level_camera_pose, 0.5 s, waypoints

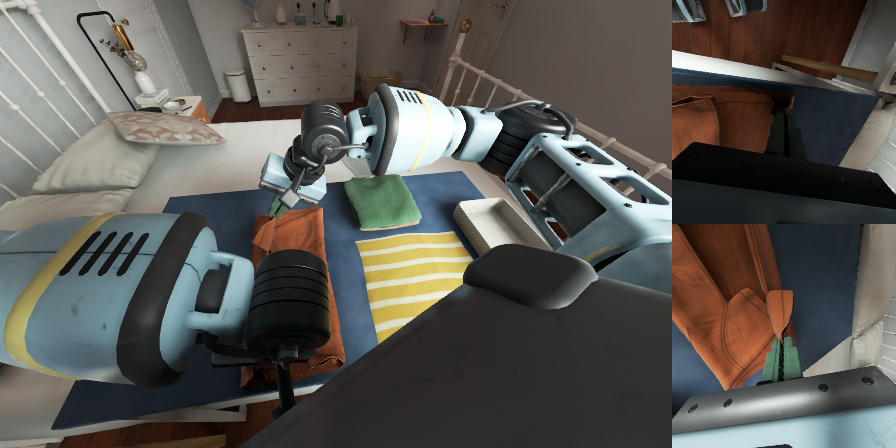R -129 339 335, -53 85 4, -84 -53 -10, 3. L -123 387 70, -40 92 -5, -91 -40 -12, 3. Base. Head -31 49. Camera 1233, 0 75 66, 100 0 0
R468585334447585504416447490003 L469597267460592495409460488003 B500500500 E500500

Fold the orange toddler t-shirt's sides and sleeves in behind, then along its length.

R476593335437577503423437491004 L472599268451587493414450489004 E501500
